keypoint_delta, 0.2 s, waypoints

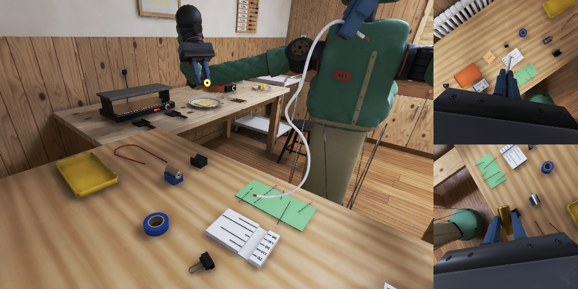R -42 145 772, 25 87 -43, -86 0 -50, 24. L 186 -9 363, -42 90 -10, -4 9 100, 3. Camera 447, 1 44 90, 100 -2 0

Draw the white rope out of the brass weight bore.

R500499500479501488521501512 L500500500500500495500500504
